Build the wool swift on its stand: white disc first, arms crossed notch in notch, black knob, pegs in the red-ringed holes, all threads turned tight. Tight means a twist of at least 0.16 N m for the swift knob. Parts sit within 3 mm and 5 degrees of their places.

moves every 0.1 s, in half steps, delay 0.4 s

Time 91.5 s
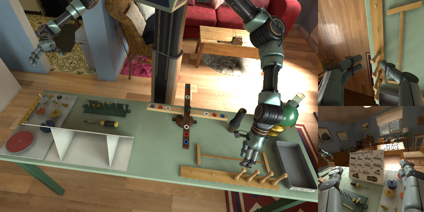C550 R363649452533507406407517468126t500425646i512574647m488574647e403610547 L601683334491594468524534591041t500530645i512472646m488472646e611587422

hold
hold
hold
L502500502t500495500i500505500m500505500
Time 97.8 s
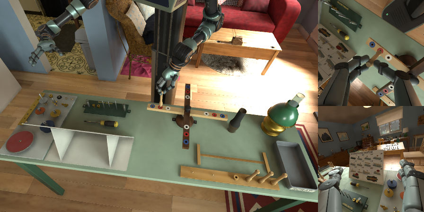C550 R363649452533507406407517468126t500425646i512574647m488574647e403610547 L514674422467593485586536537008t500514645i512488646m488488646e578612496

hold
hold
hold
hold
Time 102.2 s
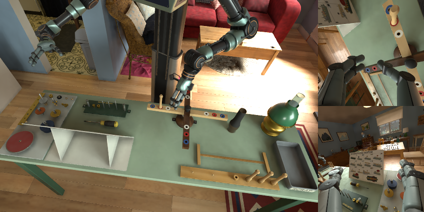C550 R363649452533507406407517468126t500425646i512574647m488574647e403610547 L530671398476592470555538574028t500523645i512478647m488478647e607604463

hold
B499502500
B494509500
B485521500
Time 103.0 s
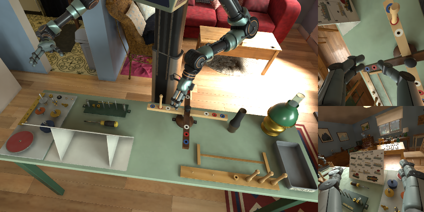C550 R364650453533507406407517468126t500425646i512574647m488574647e404610547 L532671398477592470555538574028t500523645i512478647m488478647e608604463

B471542500
B479530500
B488517500
hold
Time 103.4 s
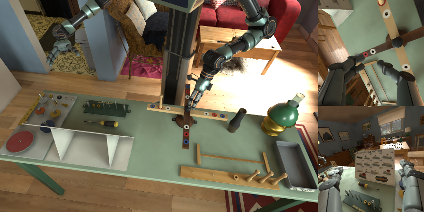C550 R388649454533507406407517468126t500425646i512574647m488574647e424609549 L556671399476592470555538574028t500523645i512478647m488478647e629603463

hold
hold
hold
hold
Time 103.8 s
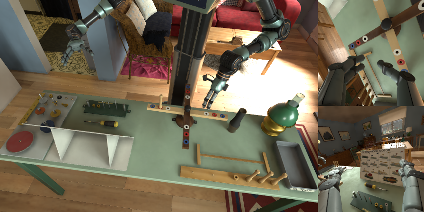C550 R402649454533507406407516468126t500425646i512574647m488574647e441610548 L570671400476592470555539574028t500523645i512478647m488478647e645604464

hold
hold
hold
hold
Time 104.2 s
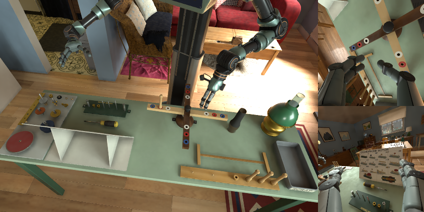C550 R399650454533507406407517468126t500425646i512574647m488574647e440610548 L567671400477592470555538574028t500523645i512478647m488478647e644604464

hold
L502498498
L511498491500496500500
L521498479500490500500
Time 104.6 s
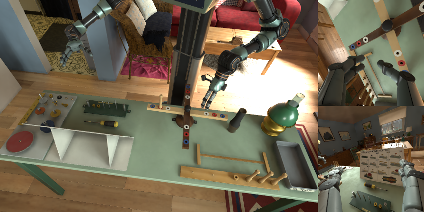C550 R401649454533507406407517468126t500425646i512574647m488574647e440610548 L568671400476592470555538574028t500523645i512478647m488478647e645604464

L534498458500486500500
L547498439500484500500
L556500425500484500500
L561500419500484500500
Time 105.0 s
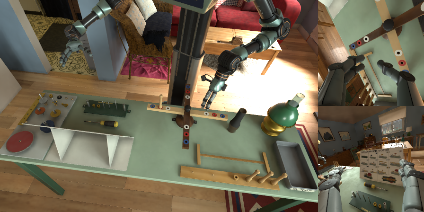C550 R400649454533507406407517468126t500425646i512574647m488574647e440610548 L569671398477592469554538575028t500523645i512478647m488478647e645603463

L561500417500484500500
L563500417498484500500
L563502419498484500500
L563502419498484500500
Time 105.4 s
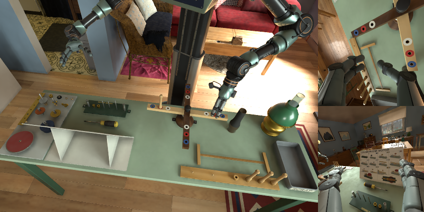C550 R400649454533507406407517468126t500425646i512574647m488574647e440610548 L579671385481592467545538581028t500523645i512478647m488478647e653591445

L563504417500486500500
L561506419500486500500
L561510419498484500500
L560514421498484500500
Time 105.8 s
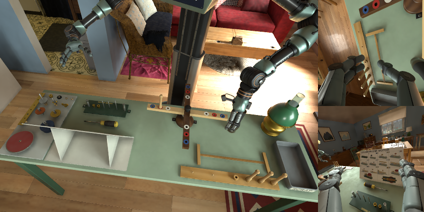C550 R400649454533507406407517468126t500425646i512574647m488574647e440610548 L591671368485592465536538585028t500523645i512478647m488478647e656575427

L560518421500484498500
L560524421500484498500
L556534425498484500500
L552544431498484500500
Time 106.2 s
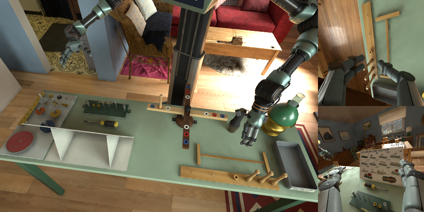C550 R400649454533507406407517468126t500425646i512574647m488574647e440610548 L604673351488592463526539588028t500523645i512478647m488478647e654575424

L537548454498486498500
L522548473498488498500
L508534492
L504518500
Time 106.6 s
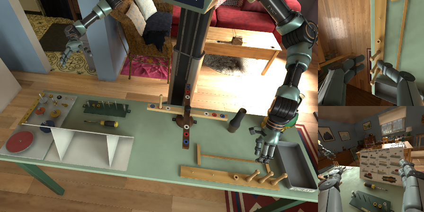C550 R400649454533507406407517468126t500425646i512574647m488574647e440610548 L616679335492592462516538591028t500523645i512478647m488478647e647590425

hold
hold
L500498502
hold
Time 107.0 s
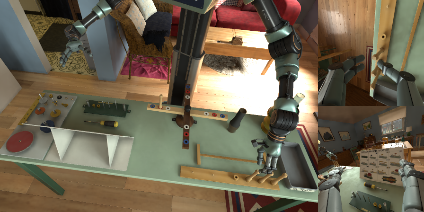C550 R400649454533507406407517468126t500425646i512574647m488574647e440610549 L620688329496592462511538592028t500523645i512478647m488478647e637601423

L500502502
L502514500
L504528500
L502536502
L502536502
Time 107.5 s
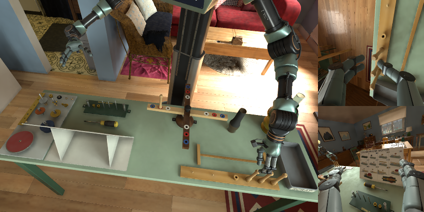C550 R400649454533507406407517468126t500425646i512574647m488574647e440610548 L620689329496592462511539592028t500523645i512478647m488478647e636602423

L500530502
L500518502
hold
L502500502
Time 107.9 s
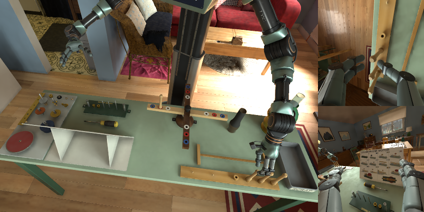C550 R400649454533507406407517468126t500425646i512574647m488574647e440610548 L620694329496592462511539592028t500523645i512478647m488478647e633605423

hold
hold
Lt500496500i500504500m500504500
Li500505500m500505500
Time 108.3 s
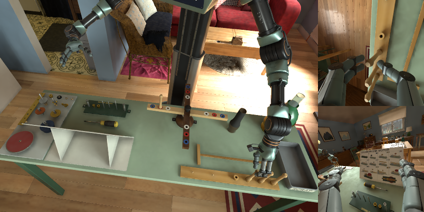C550 R400649454533507406407517468126t500425646i512574647m488574647e440610549 L620698329496592462511539592028t500523645i512478647m488478647e629607422

Lt500496500i500505500m500505500
Lt500496500i500505500m500505500
Lt500496500i500505500m500505500
Lt500496500i500505500m500505500
Lt500496500i500505500m500505500
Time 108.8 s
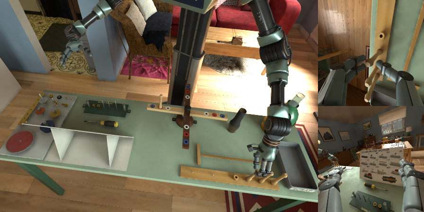C550 R400649454533507406407517468126t500425646i512574647m488574647e440610549 L620698329496592461511539592022t500520645i512481647m488481647e629607422

Lt500496500i500504500m500504500
Lt500497499i500502499m500503499
Lt500494497i500505497m500505497
L502496502t500490495i500508496m500508496
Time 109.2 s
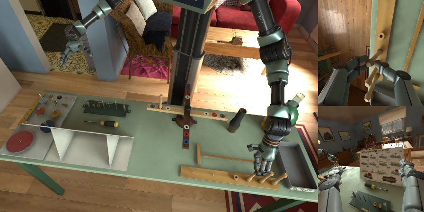C550 R400649454533507406407517468126t500425646i512574647m488574647e440610548 L620698329496592461511539592012t500515645i512487647m488487647e629607422

L502486502
L500472502t500490496m500508497
L496450504
L487432509500502500500
L469420524500506500500
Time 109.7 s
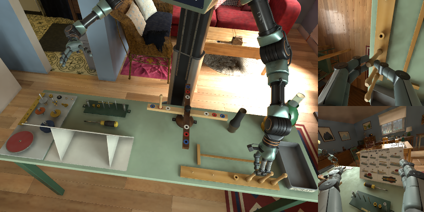C550 R400649454533507406407517468126t500425646i512574647m488574647e440610548 L620698329496592462511539592009t500514645i512488646m488488646e629607422

L444422541500508500500
L425430554502510502500
L417440558502508502500
L415450559500508500500
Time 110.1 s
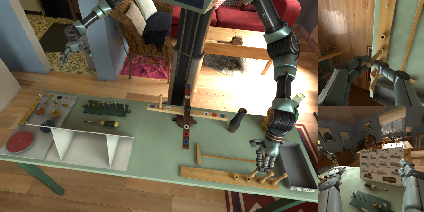C550 R400649454533507406407517468126t500425646i512574647m488574647e440610548 L618687330496592461512539591009t500514645i512488646m488488646e636602424

L411456561500508500500
L412460563500508502500
L412464563502508502500
L410470563502508500500
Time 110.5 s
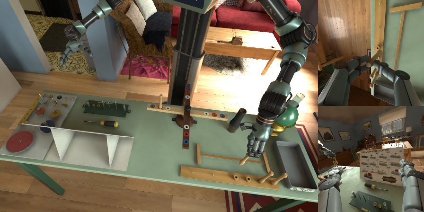C550 R400649454533507406407517468126t500425646i512574647m488574647e440610548 L603674341493592462517539591009t500514645i512488646m488488646e646592426

L408472563500508500500
L406478565500508500500
L406482563500508500500
L406490565500510500500
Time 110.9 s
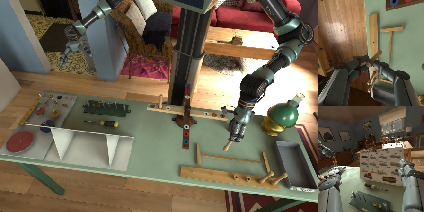C550 R400649454533507406407517468126t500425646i512574647m488574647e440610548 L585666353491592463522538590009t500514645i512488646m488488646e647594429

L408498565500510500500
L410516563500510500500
L419532556500508502500
L446546539500506502500
